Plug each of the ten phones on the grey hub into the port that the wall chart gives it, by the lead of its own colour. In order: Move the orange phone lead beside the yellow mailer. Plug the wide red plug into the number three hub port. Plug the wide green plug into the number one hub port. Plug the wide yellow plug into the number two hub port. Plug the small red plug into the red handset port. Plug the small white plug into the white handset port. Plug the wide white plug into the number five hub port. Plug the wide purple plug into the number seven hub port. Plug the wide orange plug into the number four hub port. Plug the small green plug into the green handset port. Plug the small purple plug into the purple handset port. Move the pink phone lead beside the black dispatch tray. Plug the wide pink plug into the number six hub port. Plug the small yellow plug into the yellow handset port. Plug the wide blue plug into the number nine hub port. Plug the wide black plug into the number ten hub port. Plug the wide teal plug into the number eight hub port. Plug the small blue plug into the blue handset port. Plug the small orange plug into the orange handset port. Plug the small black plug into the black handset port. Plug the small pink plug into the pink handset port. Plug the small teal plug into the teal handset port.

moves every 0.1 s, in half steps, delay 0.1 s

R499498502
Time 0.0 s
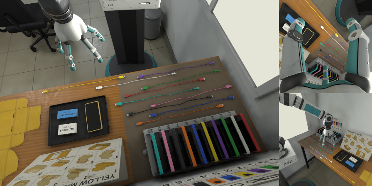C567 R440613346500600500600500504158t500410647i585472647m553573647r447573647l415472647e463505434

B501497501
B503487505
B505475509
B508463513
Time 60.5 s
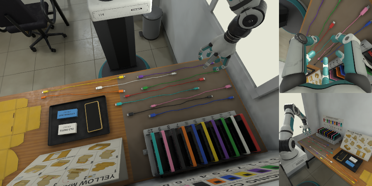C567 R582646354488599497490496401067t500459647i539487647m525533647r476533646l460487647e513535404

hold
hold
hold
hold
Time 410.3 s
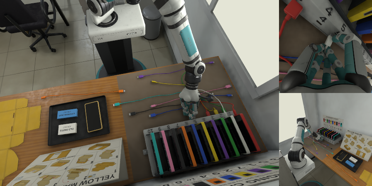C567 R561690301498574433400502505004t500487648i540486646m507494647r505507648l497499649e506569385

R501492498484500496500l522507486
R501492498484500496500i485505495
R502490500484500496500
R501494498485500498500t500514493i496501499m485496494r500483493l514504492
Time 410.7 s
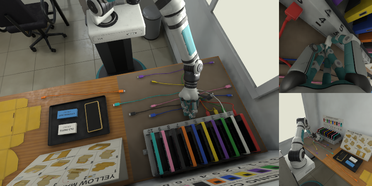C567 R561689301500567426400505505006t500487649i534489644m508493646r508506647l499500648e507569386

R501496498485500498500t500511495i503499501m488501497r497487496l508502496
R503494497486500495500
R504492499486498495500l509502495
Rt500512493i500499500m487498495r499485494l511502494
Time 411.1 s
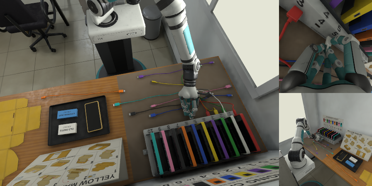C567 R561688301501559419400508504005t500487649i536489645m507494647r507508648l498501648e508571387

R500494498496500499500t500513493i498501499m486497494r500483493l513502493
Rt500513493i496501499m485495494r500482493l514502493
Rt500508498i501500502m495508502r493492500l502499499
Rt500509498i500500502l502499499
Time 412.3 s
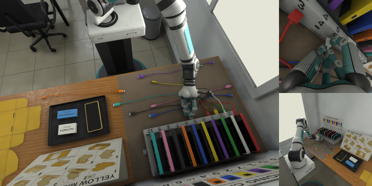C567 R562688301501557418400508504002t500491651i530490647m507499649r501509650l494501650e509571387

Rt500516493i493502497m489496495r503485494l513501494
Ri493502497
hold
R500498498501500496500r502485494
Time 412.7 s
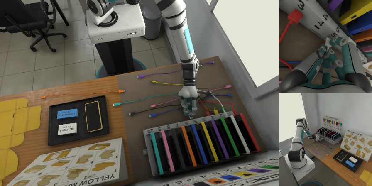C567 R562688301501557418400508504002t500492651i530491646m508499649r502510650l495502649e509571387

R500502498503500489500
R501504496502500485500
R501504496502500485500
R501504496504500484500
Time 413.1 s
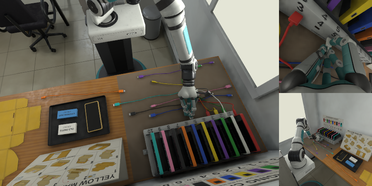C567 R562689301506557418401516504002t500492651i530491646m508499649r502510650l495502649e508571387

R501504494504500484500
R501502494503498489500
hold
R501502496501500498500
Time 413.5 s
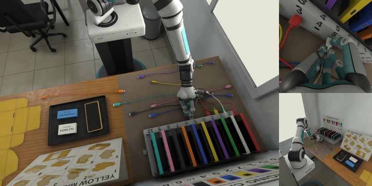C567 R562689301511558419403525504002t500492651i531491646m507499649r502510650l495502649e507570386

hold
hold
hold
R501500494
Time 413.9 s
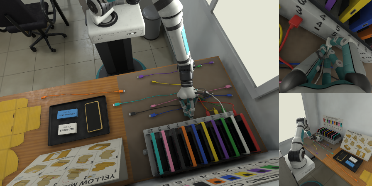C567 R563689301511558419403526505002t500492651i531491646m508499649r502510650l495502649e507570386

R500500492
R500500490
R501502489
R501502489
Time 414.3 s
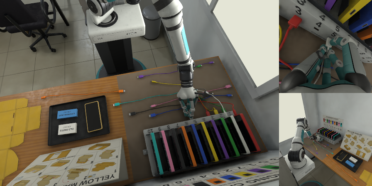C567 R563689300511558419403525505001t500492651i530491645m507499649r502510650l495502649e507570386

R501500489
hold
R501502489m489495495
hold
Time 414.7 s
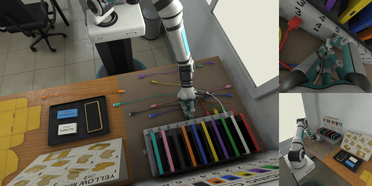C567 R563689300511558419403526505001t500492651i530491645m507499649r502510650l495502649e507570385

hold
R500502490
R501502487
R501502487
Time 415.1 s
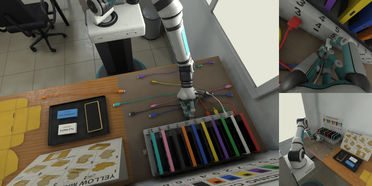C567 R563689300512558419403526504001t500492651i530491645m507499649r502510650l495502649e507570385

R501502485
R502502483
hold
R500500490
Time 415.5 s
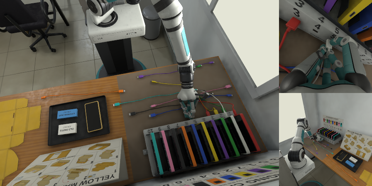C567 R563689298512558419403526504001t500492651i531491645m507499649r502510650l495502649e507571385

hold
hold
R498500499m491494495r503485493l511500495
R499500502t500507496i492502499m495500498r499490496l505498498
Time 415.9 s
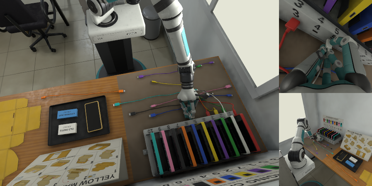C567 R563689298512558419403525504002t500492651i531490646m507499649r502510650l495502649e507571385

R497500503t500499496i493502500m501512500r491501498l491494499
R497498505t500486497i493502501m508519500r485510498l482491500
R497498505t500485497i492502500m511522498r485512497l479490498
R497498505t500487498i491502499m513525498r483515496l482492499
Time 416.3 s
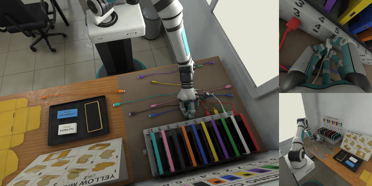C567 R563689299512558419403526504010t500485649i530491648m507506647r495514649l489497648e507570385

R496498507t500494498i492502498m508516497r486511496l485495498
R494496510i494501499m502505500r486509498l486497500
R493488512i498500500m499498501r487507500l488498500
R494478516i502499501r488506503l490499502
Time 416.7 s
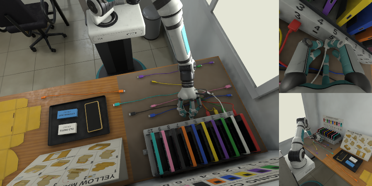C567 R563686300512559420403525505038t500475646i521493646m517524646r485522642l475491644e505568386

R493468520r491505503
R493458522m499498500r500500503l503501501
R492458525i501500500r506496502l506501501
R492464527r508495502
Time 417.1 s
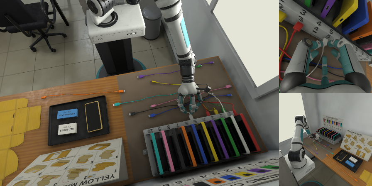C567 R562680304512558420403525504041t500475646i523492647m515521646r478526645l471491646e503563389

R496478516l504501500
R497492505
Rr502498500
hold
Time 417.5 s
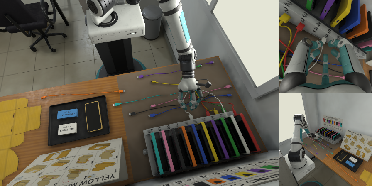C567 R561676306512559420403525505035t500475646i524492647m515520646r484521647l476492646e501559392

R497496503t500498500i502499500m501502500r499501500l498500500
R489484513505508497500t500494500i506498500m503505500r497504500l495499500
R480470526512518491500t500491500i509497500m505507500r495507500l492497500
R469454541521530485500t500489500i511497500m506509500r494509500l490496500
R459444549528538481500t500489500i511497500m507509500r493510500l489496500
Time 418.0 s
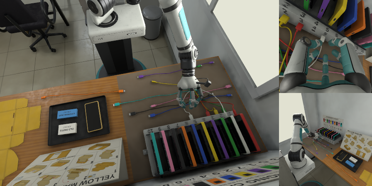C567 R559673309508562422405528512043t500470646i528491647m517524646r483524647l472491646e499556394

R446444559532544478500t500489500i511497500m507510500r493510500l488496500
R434454566535550477500t500492500i508497500
R421474573539554476500
R410494576543556473500
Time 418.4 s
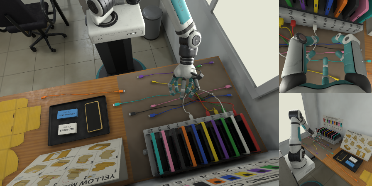C567 R546662324496580440423536553071t500456646i541487647m525535646r475535647l459486646e484542404

R402504578543558473500
R399504576543558473500
R399506576543558473500
R401514574541556473500
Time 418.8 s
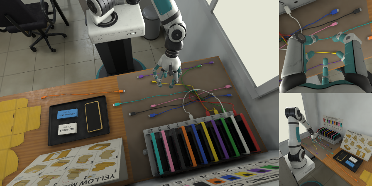C567 R525664341495595469461527588073t500455646i542486647m526536646r474536647l457486646e468535410

R409536564535548477500
R419556549530540480500
R431558538525534486500
R442548531520528489500
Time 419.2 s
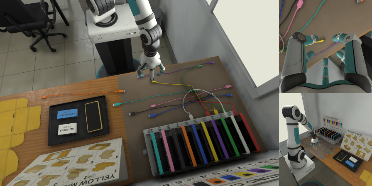C567 R507673355506600494497507600073t500455646i542486647m526536646r474536647l457486646e461533410

R457534525514520490500
R469524518511512493500
R484512510
hold
